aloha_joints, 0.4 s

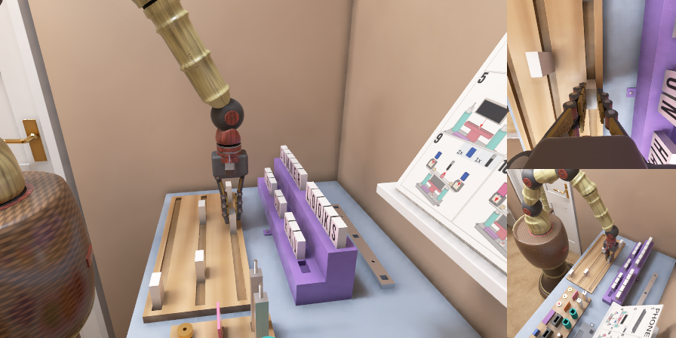R joints -3 23 38 91 0 28 -77, 564 26 863, 0 0 -100, 98 -18 0, 18. Torso joints 274. Base. Camera 395 -714 1303, 28 88 -38, 95 -31 -2
[-0.046, 0.398, 0.661, 1.592, 0.003, 0.491, -1.346, 0.13, 0.274, 0.000, 0.000, 0.000]

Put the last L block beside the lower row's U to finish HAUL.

[-0.047, 0.379, 0.654, 1.602, 0.002, 0.508, -1.345, 0.09, 0.274, 0.000, 0.000, 0.000]
